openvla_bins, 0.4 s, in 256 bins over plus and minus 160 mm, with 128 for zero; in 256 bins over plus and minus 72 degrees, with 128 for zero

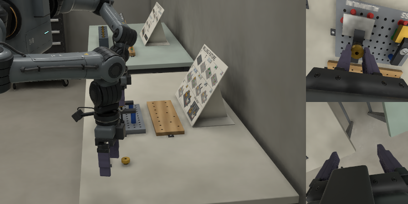R -120 168 1238, 2 93 35, -14 35 -92, 94. L -136 -2 1903, 2 93 35, -12 -35 93, 29. Base. Camera 793, -2 -93 -35

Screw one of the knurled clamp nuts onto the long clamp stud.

128 128 128 128 128 128 255 128 134 130 128 128 128 0 128 128 128
